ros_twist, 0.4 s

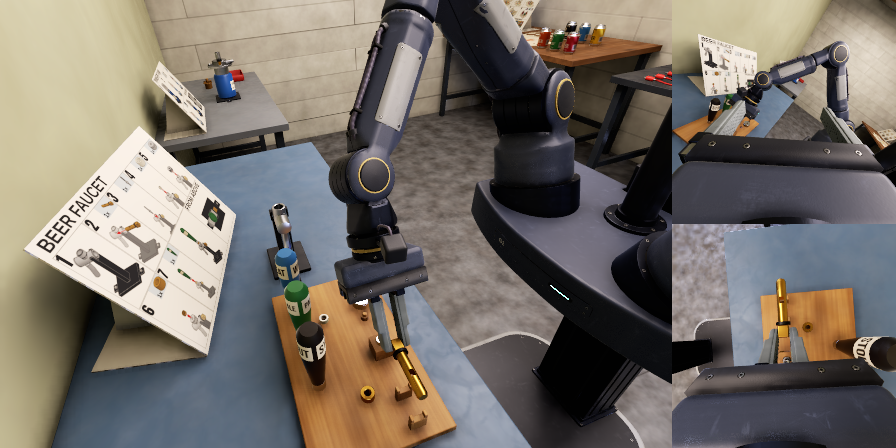R 468 61 903, 0 49 -87, 100 0 0, 15. L 321 233 1191, 32 -95 -7, -84 -31 44, 110. Base. Camera 610 324 1320, -21 -78 -59, -95 31 -7

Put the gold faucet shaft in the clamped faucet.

right_twist: {linear: {x: 0.041, y: -0.186, z: 0.084}, angular: {x: 0.00, y: 0.00, z: 0.00}}
right_gripper: {position: 0.000}
left_twist: {linear: {x: 0.000, y: -0.001, z: 0.000}, angular: {x: 0.00, y: 0.00, z: 0.00}}
left_gripper: {position: 0.110}
cmd_vel: {linear: {x: 0.000, y: 0.000}, angular: {z: 0.000}}
